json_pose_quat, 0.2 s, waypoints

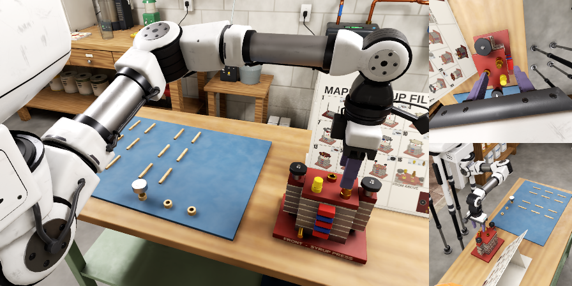R 603 -389 208, 1 0 -100, -100 -4 -1, 56. Base. Camera 130 -317 567, 76 32 -57, 37 -93 -3
{"arm": {"position": [0.603, -0.389, 0.208], "rotation": [0.004, -0.720, 0.694, -0.004], "gripper": 0.056}, "base": [0.000, 0.000, 0.000]}

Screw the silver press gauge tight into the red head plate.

{"arm": {"position": [0.597, -0.338, 0.219], "rotation": [0.004, -0.802, 0.597, -0.003]}}
